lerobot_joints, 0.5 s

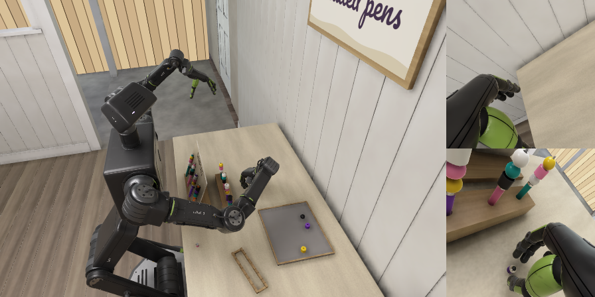R joints 61 6 -58 64 -94 88 109, 473 47 29, 0 0 -100, -48 87 0, 25, tips 15 27 125, 23 67 125, 7 67 125, -10 40 66, -21 39 59. L joints 90 93 -44 117 -88 99 -151, 339 432 347, 0 0 -100, -99 -10 0, 96, tips 15 12 123, 21 -106 124, 4 -106 125, -13 -107 122, -28 -104 102. Torso joints 417. Base. Camera 205 -893 1035, 13 78 -62, 98 -20 -5
{"right_j1.pos": 60.7, "right_j2.pos": 6.4, "right_j3.pos": -57.8, "right_j4.pos": 64.4, "right_j5.pos": -93.9, "right_j6.pos": 87.5, "right_j7.pos": 109.3, "right_grip.pos": 26, "right_thumb_x.pos": 15.0, "right_thumb_y.pos": 26.7, "right_thumb_z.pos": 124.5, "right_index_x.pos": 23.4, "right_index_y.pos": 66.6, "right_index_z.pos": 125.0, "right_middle_x.pos": 6.6, "right_middle_y.pos": 67.1, "right_middle_z.pos": 125.2, "right_ring_x.pos": -10.2, "right_ring_y.pos": 40.1, "right_ring_z.pos": 66.1, "right_little_x.pos": -21.3, "right_little_y.pos": 39.5, "right_little_z.pos": 59.4, "left_j1.pos": 89.5, "left_j2.pos": 93.2, "left_j3.pos": -43.7, "left_j4.pos": 116.7, "left_j5.pos": -87.5, "left_j6.pos": 98.5, "left_j7.pos": -151.2, "left_grip.pos": 100, "left_thumb_x.pos": 15.0, "left_thumb_y.pos": 12.0, "left_thumb_z.pos": 123.1, "left_index_x.pos": 21.1, "left_index_y.pos": -105.7, "left_index_z.pos": 124.2, "left_middle_x.pos": 4.0, "left_middle_y.pos": -106.2, "left_middle_z.pos": 125.3, "left_ring_x.pos": -12.5, "left_ring_y.pos": -106.9, "left_ring_z.pos": 121.5, "left_little_x.pos": -28.1, "left_little_y.pos": -104.4, "left_little_z.pos": 102.2, "t1.pos": 416.8, "forward.pos": 0.0, "left.pos": 0.0, "turn_left.pos": 0.0}

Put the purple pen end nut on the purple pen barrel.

{"right_j1.pos": 59.8, "right_j2.pos": 6.2, "right_j3.pos": -58.4, "right_j4.pos": 63.1, "right_j5.pos": -94.4, "right_j6.pos": 86.4, "right_j7.pos": 107.8, "right_grip.pos": 26, "right_thumb_x.pos": 15.1, "right_thumb_y.pos": 26.8, "right_thumb_z.pos": 124.6, "right_index_x.pos": 23.4, "right_index_y.pos": 66.1, "right_index_z.pos": 125.1, "right_middle_x.pos": 6.7, "right_middle_y.pos": 67.0, "right_middle_z.pos": 125.2, "right_ring_x.pos": -10.3, "right_ring_y.pos": 40.2, "right_ring_z.pos": 65.4, "right_little_x.pos": -21.0, "right_little_y.pos": 39.5, "right_little_z.pos": 59.5, "left_j1.pos": 89.5, "left_j2.pos": 93.2, "left_j3.pos": -43.7, "left_j4.pos": 116.7, "left_j5.pos": -87.5, "left_j6.pos": 98.5, "left_j7.pos": -151.2, "left_grip.pos": 100, "left_thumb_x.pos": 15.0, "left_thumb_y.pos": 11.9, "left_thumb_z.pos": 123.1, "left_index_x.pos": 21.1, "left_index_y.pos": -105.6, "left_index_z.pos": 124.2, "left_middle_x.pos": 3.9, "left_middle_y.pos": -106.2, "left_middle_z.pos": 125.3, "left_ring_x.pos": -12.6, "left_ring_y.pos": -106.9, "left_ring_z.pos": 121.5, "left_little_x.pos": -28.2, "left_little_y.pos": -104.4, "left_little_z.pos": 102.2, "t1.pos": 416.8, "forward.pos": 0.0, "left.pos": 0.0, "turn_left.pos": 0.0}
